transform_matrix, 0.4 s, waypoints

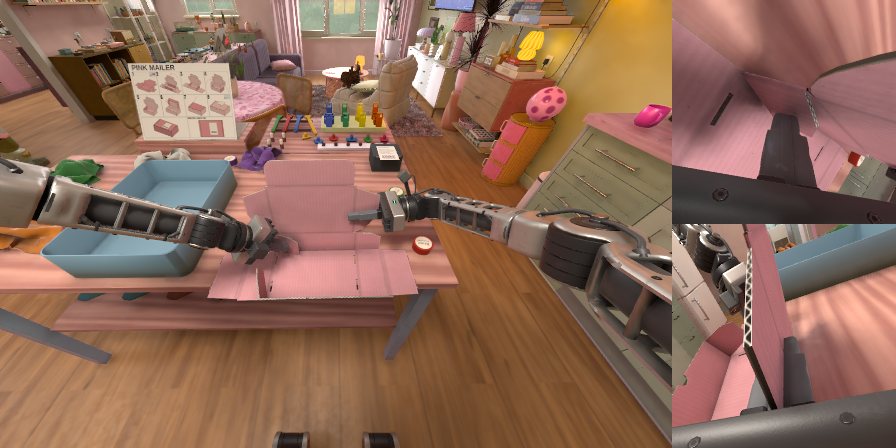R 543 -41 929, -3 99 -14, 99 1 -10, 2. L 502 141 851, 41 -55 -73, 35 -65 68, 0. Base. Head 0 45. Camera 120 0 1318, 71 0 -71, 0 -100 0
right matrix: 0.102 0.994 -0.026 0.543 0.137 0.012 0.990 -0.041 0.985 -0.105 -0.135 0.929; gripper: 0.002
left matrix: 0.843 0.350 0.408 0.502 0.532 -0.647 -0.546 0.141 0.074 0.677 -0.732 0.851; gripper: 0.000
base: 0.000 0.000 0.000
head: 0.001 0.787

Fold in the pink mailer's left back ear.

right matrix: 0.114 0.993 -0.036 0.538 0.145 0.019 0.989 -0.041 0.983 -0.118 -0.141 0.916; gripper: 0.000
left matrix: 0.844 0.348 0.408 0.486 0.531 -0.647 -0.547 0.162 0.074 0.679 -0.731 0.866
head: 0.002 0.787
